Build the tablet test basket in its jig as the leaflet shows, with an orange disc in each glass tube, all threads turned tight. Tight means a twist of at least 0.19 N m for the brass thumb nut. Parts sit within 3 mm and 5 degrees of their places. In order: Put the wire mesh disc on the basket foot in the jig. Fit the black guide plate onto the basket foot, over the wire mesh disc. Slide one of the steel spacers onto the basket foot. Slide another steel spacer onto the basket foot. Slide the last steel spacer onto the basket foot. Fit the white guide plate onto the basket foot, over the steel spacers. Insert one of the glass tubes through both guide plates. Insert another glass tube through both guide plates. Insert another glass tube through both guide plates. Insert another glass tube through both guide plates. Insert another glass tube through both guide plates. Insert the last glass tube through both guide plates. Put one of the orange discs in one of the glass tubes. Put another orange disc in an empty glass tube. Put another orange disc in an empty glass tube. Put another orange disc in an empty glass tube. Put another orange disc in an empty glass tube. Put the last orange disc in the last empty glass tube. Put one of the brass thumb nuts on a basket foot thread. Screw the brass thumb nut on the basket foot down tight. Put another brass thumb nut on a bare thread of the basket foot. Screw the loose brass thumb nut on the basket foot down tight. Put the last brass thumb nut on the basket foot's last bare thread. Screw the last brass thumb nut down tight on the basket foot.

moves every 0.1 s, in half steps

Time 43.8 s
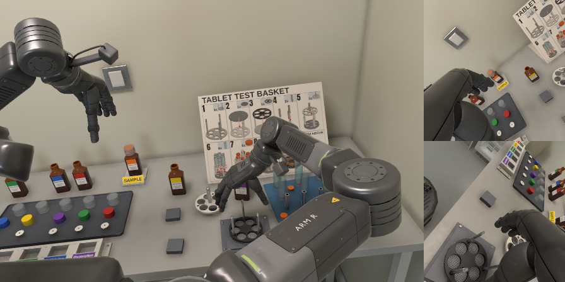C531 R504653421502600502400502496096t515488623i522606624m504606625r488601623l473602603e550593352 L433579411500600500498500400096t515512623i521394624m504394625r487393622l472396602e361567383

Rm502500500r502437456l506439486
Rm502500500r502458446l506446460
Rr501485463l502472453
Rl502494472
Rr501500498l501501489
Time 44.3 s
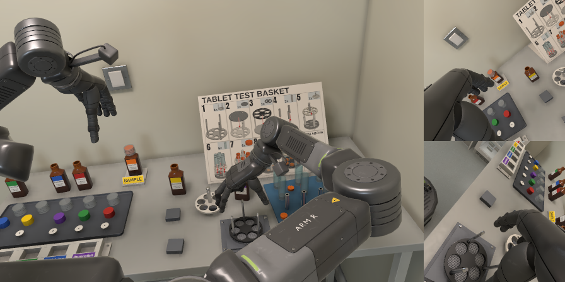C531 R504653421502600502400502496096t515488623i523606624m506606625r490540571l478539564e550593352 L433579411500600500498500400096t515512623i521394624m504394625r487393622l472396602e361567383

R498494499t500502501i500493502m500497500r500501495l500501496
R504480501500502500500t500508501i500487501m500492500l500501497
R515468506499506502500t500511501i500484501m500488500r500500497
R543468519500518503500t500512501i500488500m500488500
R569478530499528504500t500512500i501489500m500488500e505494494
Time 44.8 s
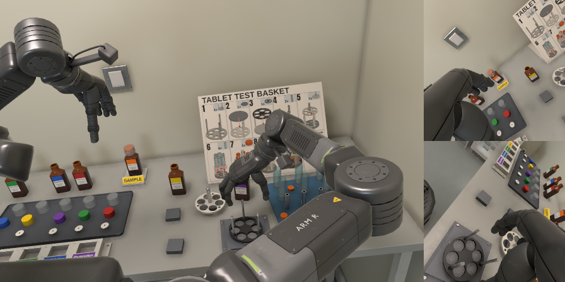C531 R508649423501600502400501502079t515499624i523590625m506595625r490540566l478539560e551592351 L432579411500600500498500400096t515512623i521394624m504394625r487393622l472396602e361567383

R586490537500534507500t500512500i500487500m500488500
R594498543500538507500t500512500i500488500m500488500
R597506543501540506500t500512500i500488500m500488500
R596512542501540506500t500511500i500488500m500488500
R594518543502538504500t500510500i500495500m500488500
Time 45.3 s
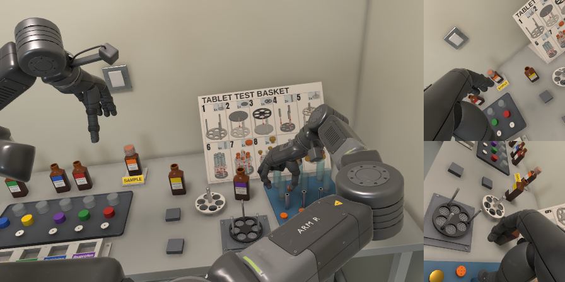C531 R532649434495600502406495534043t515516625i524571625m506576625r490540566l478539560e551595352 L433579411500600500498500400096t515512623i521394624m504394625r487393622l472396602e361567383

R591528541502536504500t500510500i500495500m500493500e475520534
R571536531502530504500t500508500m500495500e475528531
R549538521503522502500t500504500m500497500e480536528
R523526509
R506508502t500505498i500496499m500496499r500500498l500500499
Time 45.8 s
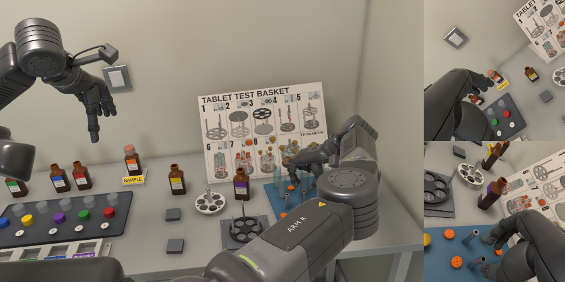C531 R549658441492600505417491555026t515526625i524567625m506567625r490540566l478539560e546602358 L433579411500600500498500400096t515512623i521394624m504394625r487393622l472396602e361567383

Rt500501500i500499500m500499500r500500499l501500500
Ri500501500
Rr500500501
Ri500501500
hold
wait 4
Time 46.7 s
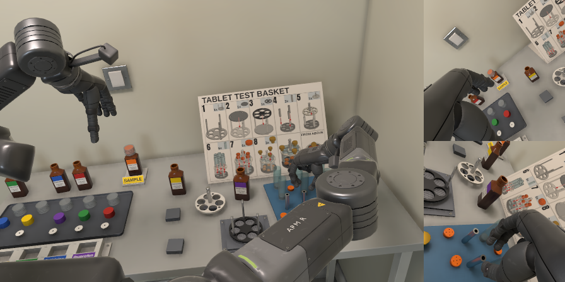C531 R549658441493600505417491554024t515527625i524566625m506566625r490540566l479539560e546602359 L433579411500600500498500400096t515512623i521394624m504394625r487393622l472396602e361567383

R500512497
R500528497
R500534497
R498528499
R497516498
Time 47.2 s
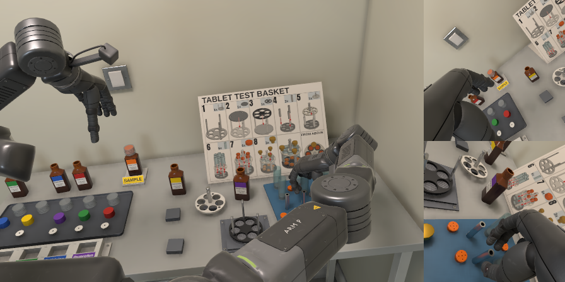C531 R549665442493600505417491554024t515527625i524566625m506566625r490540566l479539560e544605360 L433579411500600500498500400096t515512623i521394624m504394625r487393622l472396602e361567383

hold
hold
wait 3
Rt500504500i500498500m500497500
Rt500506500i500496500m500495500
Ri500496500m500495500
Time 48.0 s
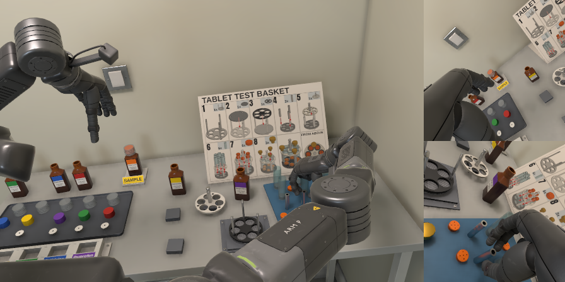C531 R549666441493600505417491554019t515530625i524565625m506564625r490540566l479539560e544606360 L433579411500600500498500400096t515512623i521394624m504394625r487393622l472396602e361567383

Rt500505500i500495500m500495500
Rt500505500i500495500m500495500
Rt500505500i500495500m500495500
Rt500505500i500495500m500495500
Ri500495500m500495500
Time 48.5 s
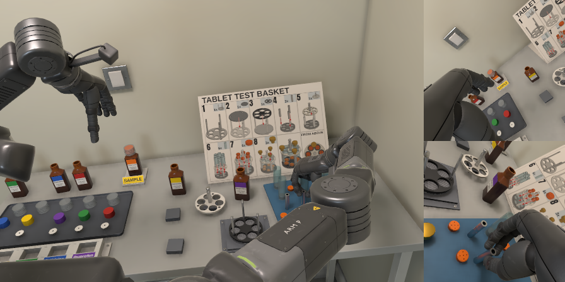C531 R549665441493600505417491554006t515536625i524558626m506556626r490540566l479539560e544606360 L433579411500600500498500400096t515512623i521394624m504394625r487393622l472396602e361567383

Rt500502499i500499499m500499499
Rt501507497i499498498m500498498r500500499l500500499
Rt501513495i499496498m500497497r500500497l500500497
Rt501514495i498494498m500495497
R497492498i498493498r500500497
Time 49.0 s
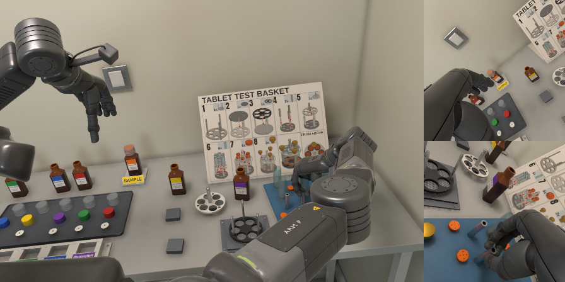C531 R549666441493600505417491554002t515540624i524558625m506554624r490540564l479539557e544606360 L433579411500600500498500400096t515512623i521394624m504394625r487393622l472396602e361567383

R497478498t501510497i498491497r500500497l501500497
R497460498m499496499
R492438494r500500497
R484422491t501511496r500500497l500500498
R465412480
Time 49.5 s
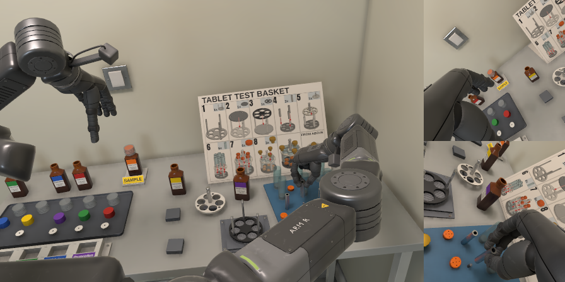C531 R548654441493600505417491554001t515540624i524558625m506553624r490540560l479539554e547600357 L433579411500600500498500400096t515512623i521394624m504394625r487393622l472396602e361567383

R443414469t501507498i499494498m501500500r500501497l500501498
R424426458l500501498
R411442453
R399460449499500502500m500499500r499501499l500501499
R394472449t501509497i498493497
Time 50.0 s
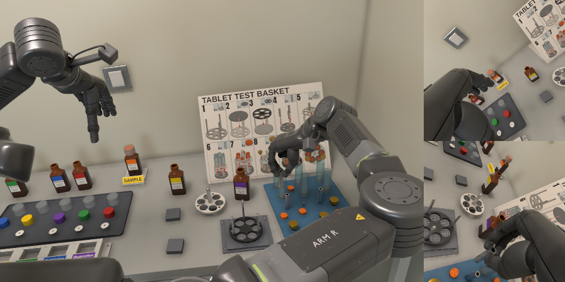C531 R529638431493600505417492555001t515539624i525558625m506553624r490541557l479540552e557594341 L433579411500600500498500400096t515512623i521394624m504394625r487393622l472396602e361567383

R395486447t501510496i498492497m500498499r499502499l500501499
R395494447t501511496m500497498e514492471
R396506445
R401516449i497491497m500498499
R422528458
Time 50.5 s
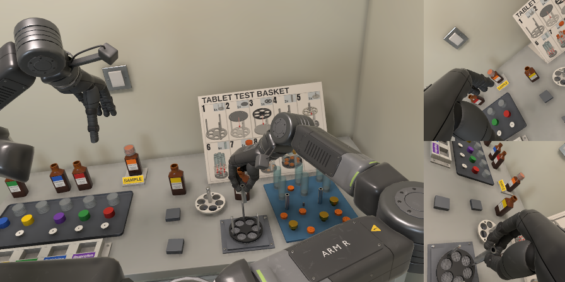C531 R503638418493600505417492555000t515540624i524558625m506553624r490542556l478542551e560593335 L433579411500600500498500400096t515512623i521394624m504394625r487393622l472396602e361567383

R447530471
R472522485
hold
hold
hold
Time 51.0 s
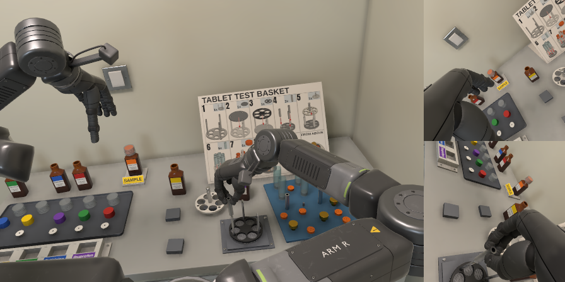C531 R496643414493600505417491555001t515540624i524558625m506553624r490542556l478542551e560594335 L433579411500600500498500400096t515512623i521394624m504394625r487393622l472396602e361567383

hold
R501500498501500506500
R506502499501500508500
R507502497
hold
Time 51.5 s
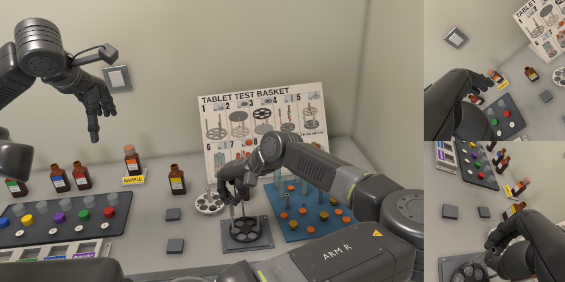C531 R497644414489599505417488555001t515540624i524558625m506553624r490542556l478542551e560595333 L433579411500600500498500400096t515512623i521394624m504394625r487393622l472396602e361567383

hold
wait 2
R497502498i498490496m500499500
R496508499497500500500
R497512498
R497512498
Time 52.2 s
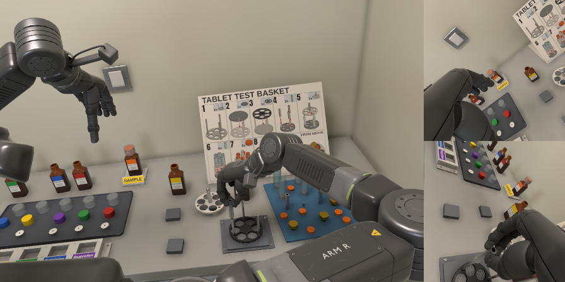C531 R497645415488599504417488555001t515540624i524558625m506553624r490542556l478542551e560595334 L433579411500600500498500400096t515512623i521394624m504394625r487393622l472396602e361567383

R497512498
R497512498
hold
hold
hold
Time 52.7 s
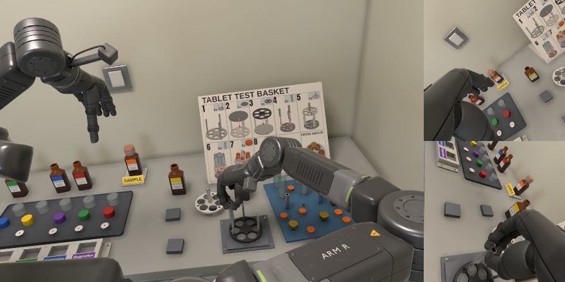C531 R497647414488599504417488555000t515540624i524558625m506553624r490542556l478542551e560596334 L433579411500600500498500400096t515512623i521394624m504394625r487393622l472396602e361567383

R500502497500500500500
hold
hold
R498500499
R500498497
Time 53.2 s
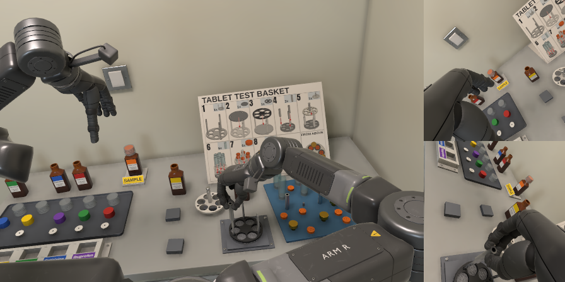C531 R497647414488599504417488555000t515540624i524558625m506553624r490542556l478542551e560596334 L433579411500600500498500400096t515512623i521394624m504394625r487393622l472396602e361567383

hold
R501500498
R500500500
R499500502
R496500502
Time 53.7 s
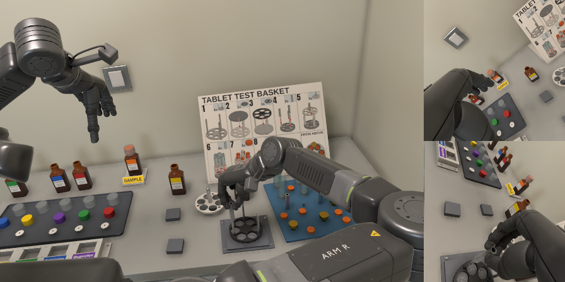C531 R497648415488599504417488555001t515540624i524558625m506553624r490542556l478542551e560596334 L433579411500600500498500400096t515512623i521394624m504394625r487393622l472396602e361567383

R494498501t501508497i498491497m500500501
R492496497t500506499i498492498m500501501
R495496494t500506498
R497498493
R499498494
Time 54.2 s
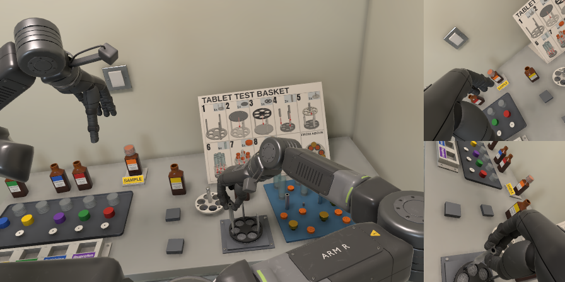C531 R497648414488599504417488555002t515539624i524557626m506553625r490542556l478542551e560596334 L433579411500600500498500400096t515512623i521394624m504394625r487393622l472396602e361567383

R499498494
R501498496
R501498498
hold
R497500500
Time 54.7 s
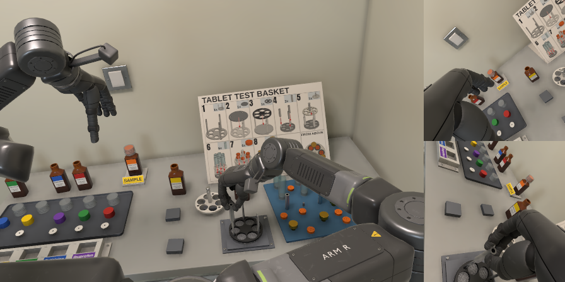C531 R497648414488599504417488555002t515539624i524557626m506553625r490542556l478542551e560596334 L433579411500600500498500400096t515512623i521394624m504394625r487393622l472396602e361567383

R497502500
hold
hold
hold
R497514498501500498500
R495530496501500496500e498498506
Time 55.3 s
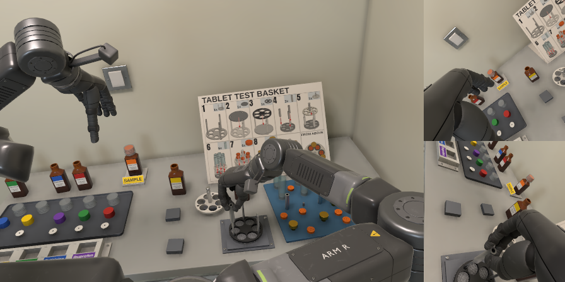C531 R497650415489599504417488555002t515539624i524557626m506553625r490542556l478542551e560596334 L433579411500600500498500400096t515512623i521394624m504394625r487393622l472396602e361567383

R495542496
R498542499
R500544497
R498538499
R498524499
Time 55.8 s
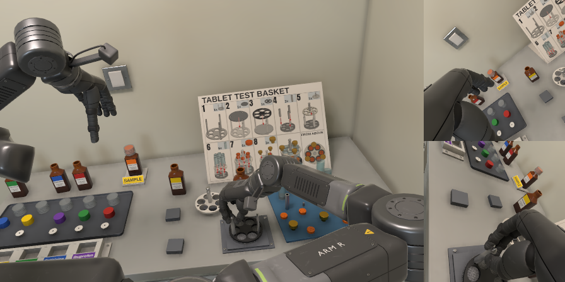C531 R497661414490599504417489555002t514539624i524557626m506553625r490542556l478542551e559598336 L433579411500600500498500400096t515512623i521394624m504394625r487393622l472396602e361567383

hold
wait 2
Rt501505499i499494498
Rt500502499i500498499
Rt500499500i500501500
Rt500499500i500501500m500502500
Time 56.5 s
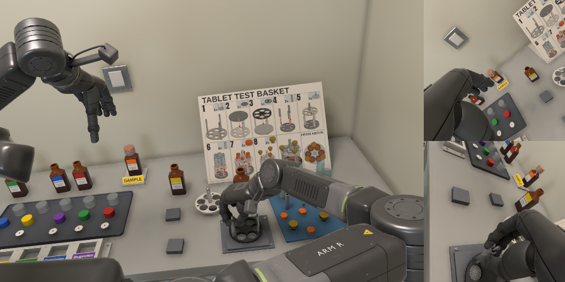C531 R497662415490599504417489555003t514538624i524559626m506553625r490542556l478542551e559599336 L433579411500600500498500400096t515512623i521394624m504394625r487393622l472396602e361567383

Rt500498500i499502500m500503500
Rt500497500i499502500m500504500
Rt500494500i499505499m500509500r500499501l500499501
Rt500493500i500506499m500511500r501497503
Ri500503499m500507500r500498506l500499504
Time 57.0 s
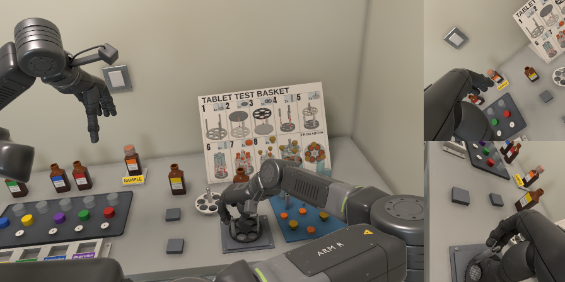C531 R497662414490599504417489555018t514531624i523565625m506564625r490540558l478541552e559599336 L433579411500600500498500400096t515512623i521394624m504394625r487393622l472396602e361567383

Rr500499505
R497494498t501499500i500499500m500499500l501499506
R497480498r500500502
R498464499r500500502l501499504
R498456499r500500502
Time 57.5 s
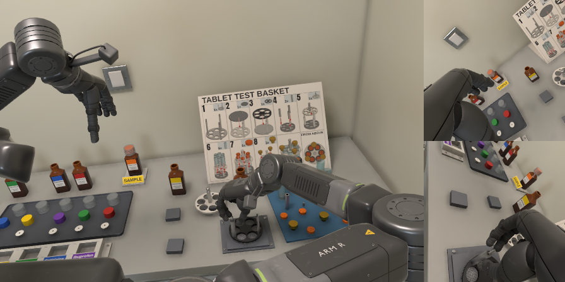C531 R497658415490599504417489555020t515530624i523564625m506564625r490540563l479539558e560598335 L433579411500600500498500400096t515512623i521394624m504394625r487393622l472396602e361567383

R500460497r500500502
R500476497r500500502
R498490499
hold
hold
hold
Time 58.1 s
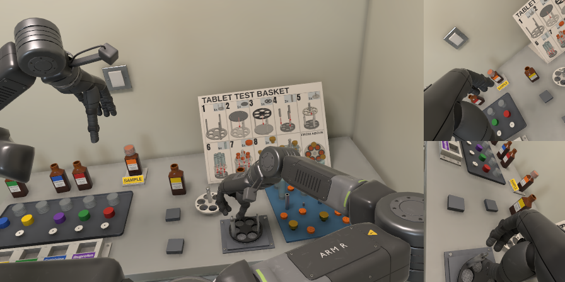C531 R497654415490599504417489555020t515530624i523564625m506564625r490540566l479539559e560597335 L433579411500600500498500400096t515512623i521394624m504394625r487393622l472396602e361567383

R504480501500502500500t500498500i500502500m500502500
R514464505500504500500
R540460516500510500500
R565470527501516498500
R585480536501520498500e503492492
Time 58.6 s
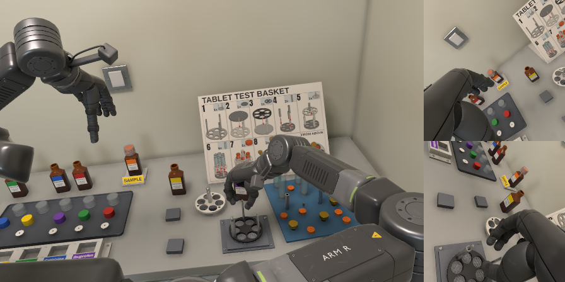C531 R505648418491599505421489560023t515528624i523566625m506566625r490540566l479539559e561596333 L433579411500600500498500400096t515512623i521394624m504394625r487393622l472396602e361567383

R594488541501522498500e502492494
R598494541501522498500
R598500541500524497500
R596502542500524497500
R596506542501524498500
